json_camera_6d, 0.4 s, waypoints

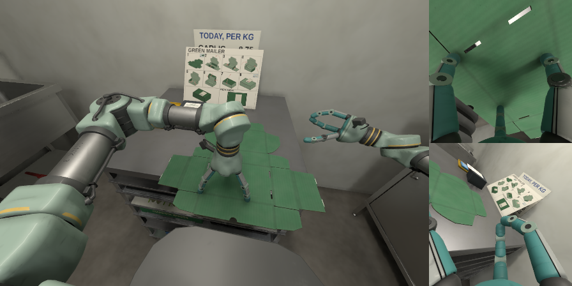R 371 -90 594, -75 -42 51, 64 -65 41, 70, tips 0 -112 126, 8 4 147, -8 4 147. L 35 128 516, 0 75 67, 19 -66 73, 142, tips 0 82 147, 72 -42 146, -71 -42 146. Base. Head 11 41. Camera 1303, 0 -75 -66
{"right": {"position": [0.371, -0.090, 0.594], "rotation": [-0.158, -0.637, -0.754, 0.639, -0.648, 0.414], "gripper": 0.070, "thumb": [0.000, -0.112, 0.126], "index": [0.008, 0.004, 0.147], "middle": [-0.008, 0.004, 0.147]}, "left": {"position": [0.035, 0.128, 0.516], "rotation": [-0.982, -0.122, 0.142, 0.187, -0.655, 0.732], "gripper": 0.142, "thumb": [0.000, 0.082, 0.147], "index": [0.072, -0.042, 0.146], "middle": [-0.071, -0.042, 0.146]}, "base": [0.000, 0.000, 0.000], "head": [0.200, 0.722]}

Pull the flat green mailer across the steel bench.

{"right": {"position": [0.370, -0.081, 0.602], "rotation": [-0.158, -0.637, -0.754, 0.639, -0.648, 0.414], "gripper": 0.070, "thumb": [0.000, -0.112, 0.126], "index": [0.007, 0.004, 0.146], "middle": [-0.007, 0.004, 0.146]}, "left": {"position": [0.034, 0.134, 0.517], "rotation": [-0.981, -0.125, 0.148, 0.193, -0.661, 0.725], "gripper": 0.134, "thumb": [0.000, 0.080, 0.147], "index": [0.067, -0.042, 0.148], "middle": [-0.068, -0.042, 0.148]}, "base": [0.000, 0.000, 0.000], "head": [0.199, 0.722]}
